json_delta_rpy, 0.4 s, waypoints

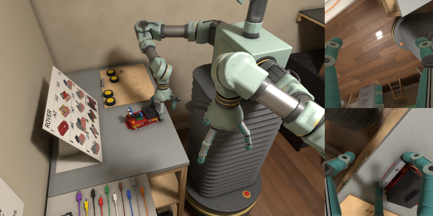R 360 -114 20, 2 1 -100, 99 15 2, 103, tips 0 -59 147, 51 30 147, -52 30 146. L 333 370 313, 0 0 -100, 0 -100 0, 142, tips 0 82 147, 71 -41 147, -71 -41 147. Base. Camera 596 734 825, -20 -72 -67, -96 28 -2

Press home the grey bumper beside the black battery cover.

{"right": {"position": {"x": 1.0, "y": 0.2, "z": 13.7}, "rotation": {"roll": -0.3, "pitch": 0.0, "yaw": 0.5}, "grip": 0.66, "thumb": {"thumb_x": 0.0, "thumb_y": 5.1, "thumb_z": 0.0}, "index": {"index_x": -4.0, "index_y": -3.0, "index_z": 0.0}, "middle": {"middle_x": 5.0, "middle_y": -3.0, "middle_z": 0.0}}, "left": {"rotation": {"roll": 0.0, "pitch": 0.1, "yaw": 0.0}}}
